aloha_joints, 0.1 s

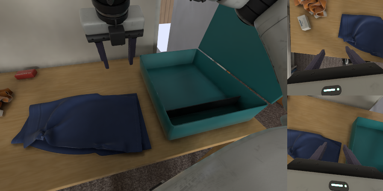R joints 115 30 -87 103 -90 96 -99, 501 -114 969, 42 -6 -91, -15 -99 0, 70. L joints 110 66 -78 107 100 -109 46, 429 340 962, 17 0 -99, 5 -100 1, 89. Torso joints 204. Base. Head -26 46. Camera 144 -35 1174, 63 -30 -72, -43 -90 0
[1.917, 1.154, -1.364, 1.863, 1.751, -1.901, 0.797, 0.70, 2.009, 0.523, -1.526, 1.801, -1.574, 1.679, -1.733, 0.55, 0.204, 0.000, 0.000, 0.000, -0.450, 0.800]

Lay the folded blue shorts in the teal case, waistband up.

[1.919, 1.158, -1.362, 1.868, 1.752, -1.901, 0.800, 0.70, 2.012, 0.525, -1.524, 1.807, -1.573, 1.680, -1.729, 0.55, 0.204, 0.015, 0.000, 0.000, -0.449, 0.800]
